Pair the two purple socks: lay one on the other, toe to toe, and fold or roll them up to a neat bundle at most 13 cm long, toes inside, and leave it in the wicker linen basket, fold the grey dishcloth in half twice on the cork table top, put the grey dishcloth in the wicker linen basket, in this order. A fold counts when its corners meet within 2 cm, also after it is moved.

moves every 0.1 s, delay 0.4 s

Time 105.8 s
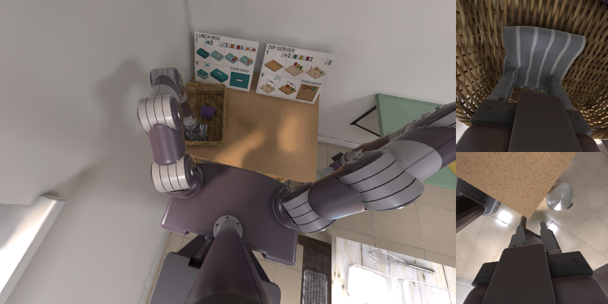C568 R622685300500600500586500551034e601563287 L444720367500600500600500495069e447595349

hold
hold
hold
L499499499
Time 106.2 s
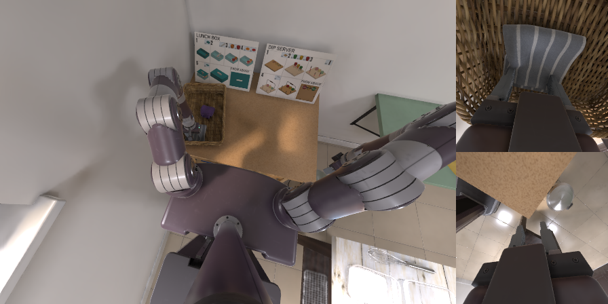C568 R622685300500600500586500551034e601563287 L443720366500600500600500495069e446595349

L498497499
L497497498
L496497498
L495496499
L495494499
L497488500
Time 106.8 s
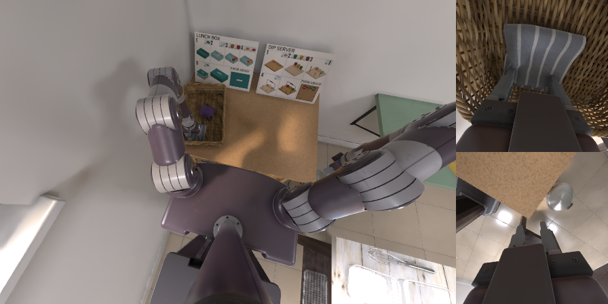C568 R622685300500600500586500551034e601563286 L443719365500600500600500495069e446595348

L499480501
L501469500
L503461499
L504455499
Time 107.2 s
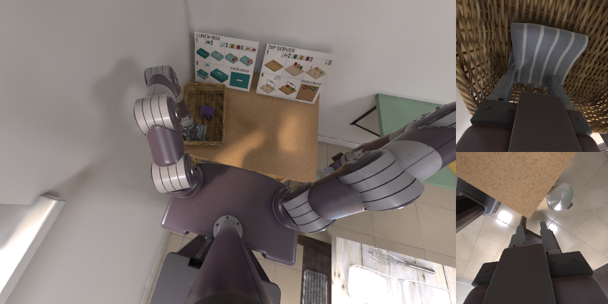C568 R622685300500600500586500551034e601563286 L441717365500600500600500495069e444593348

L505451499
L511452498
L518454497
L527460495
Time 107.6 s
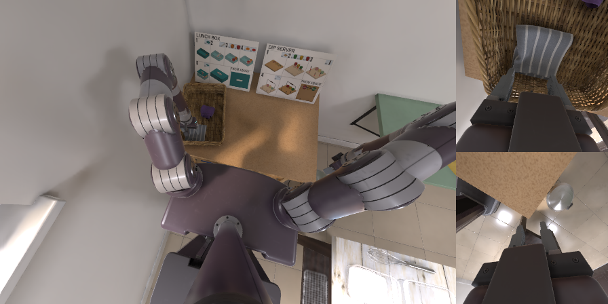C568 R622685300500600500586500551034e601563286 L442703365499600500600501495069e445582345

L534466494
L537472493
L536478493
L529484494
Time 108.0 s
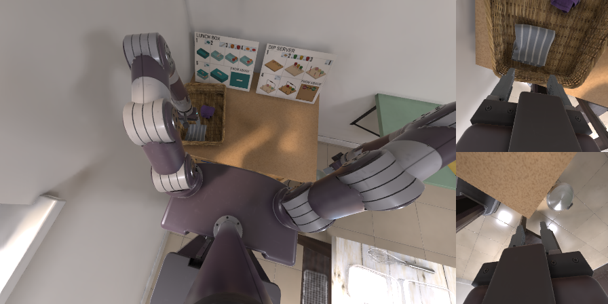C568 R622685300500600500586500551034e601563287 L448683365499600501600501495069e450564337

L521488496
L511494498
L503498499
hold
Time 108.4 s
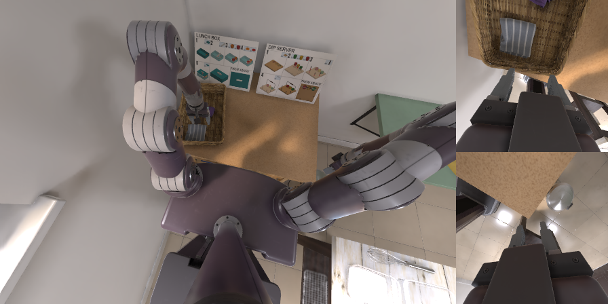C568 R622685300500600500586500551034e600563287 L463671362499600500600501495069e460554329

hold
hold
hold
hold
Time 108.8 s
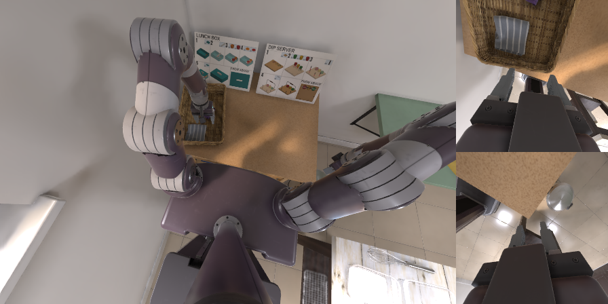C568 R622685300500600500586500551034e600563287 L467669361499600500600500495069e464552327

hold
hold
hold
hold
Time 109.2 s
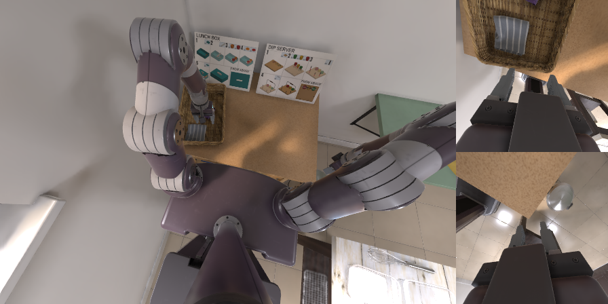C568 R622685300500600500586500551034e600563287 L467669361500600500600500495069e463552327

hold
hold
hold
hold
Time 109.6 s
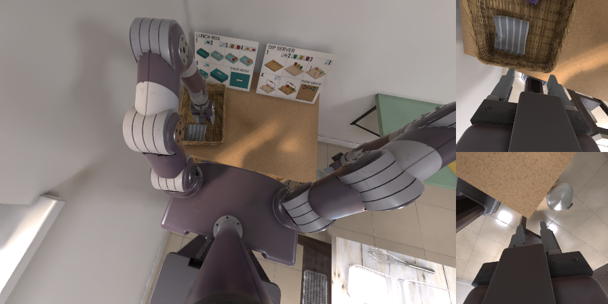C568 R622685300500600500586500551034e600563287 L467669361500600500600500495069e464552327

done
